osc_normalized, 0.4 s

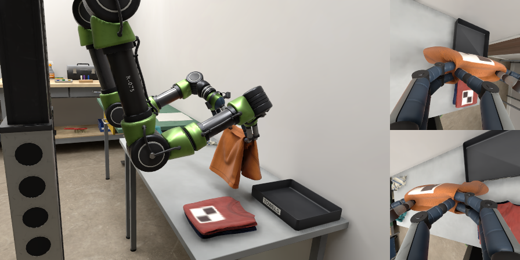R 582 -95 1070, 41 37 -83, -1 -91 -41, 0, tips 0 -8 143, 12 7 144, -12 8 145. L 584 48 1070, 40 -37 -84, 0 -91 40, 0, tips 0 8 143, 12 -8 145, -12 -8 145. Base. Camera -34 -954 1372, 41 87 -27, 91 -41 5

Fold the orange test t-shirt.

[0.048, -0.338, -0.008, 0.000, 0.000, 0.000, 1.00, 0.000, 0.000, 0.000, 0.000, 0.000, 0.000, 0.000, 0.000, 0.000, 0.050, -0.335, -0.008, 0.000, 0.000, 0.000, 1.00, 0.000, 0.000, 0.000, 0.000, 0.000, 0.000, 0.000, 0.000, 0.000, 0.000, 0.000, 0.000]
